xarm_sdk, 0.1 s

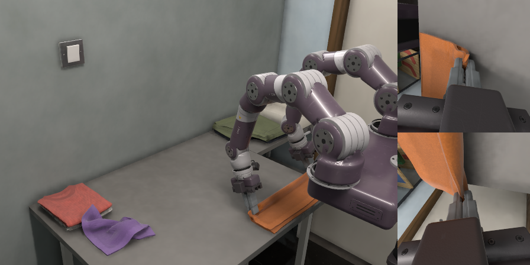R 346 -304 817, -41 -29 -86, 91 -2 -42, 5. L 360 80 809, -42 4 -91, 91 -2 -42, 7. Base. Camera -297 1094 1667, 61 -67 -43, -73 -68 2
right.set_servo_cartesian([346.4, -304.3, 817.3, -153.8, 15.8, 96.6])
right.set_gripper_position(44)
left.set_servo_cartesian([359.5, 80.5, 809.3, -155.4, -1.5, 88.1])
left.set_gripper_position(63)
base.move(0.0, 0.0, 0.0)

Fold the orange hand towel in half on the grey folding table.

right.set_servo_cartesian([350.4, -304.1, 819.3, -153.3, 15.7, 96.8])
right.set_gripper_position(207)
left.set_servo_cartesian([363.5, 80.6, 811.5, -154.8, -1.6, 88.1])
left.set_gripper_position(208)
